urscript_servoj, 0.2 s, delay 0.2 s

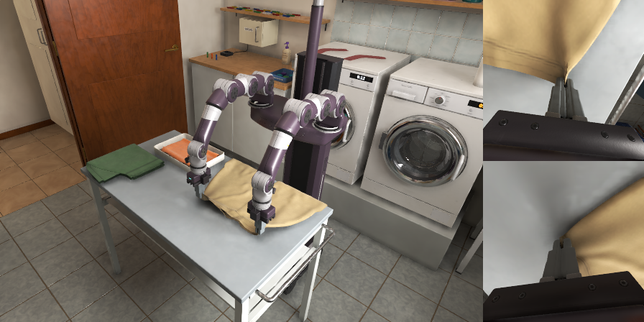R joints -10 78 -8 69 0 41 -80, 578 -101 844, 1 0 -100, -100 1 -1, 3. L joints 4 77 -10 74 0 39 -4, 573 228 846, -1 0 -100, 0 100 0, 3. Torso joints 770. Base. Camera 1313 759 1727, -64 -55 -54, -66 75 2
servoj([-0.1673, 1.3561, -0.1416, 1.2077, 0.0000, 0.7107, -1.3928]) # right
rq_move(246) # right
servoj([0.0738, 1.3442, -0.1732, 1.2851, -0.0058, 0.6889, -0.0731]) # left
rq_move(246) # left
set_torso([0.770])
set_base([0.000, 0.000, 0.0000])

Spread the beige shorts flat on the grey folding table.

servoj([-0.1681, 1.3447, -0.1383, 1.2235, 0.0002, 0.6988, -1.3921]) # right
rq_move(255) # right
servoj([0.0740, 1.3342, -0.1702, 1.2996, -0.0063, 0.6793, -0.0731]) # left
rq_move(240) # left
set_base([0.083, -0.001, -0.0030])
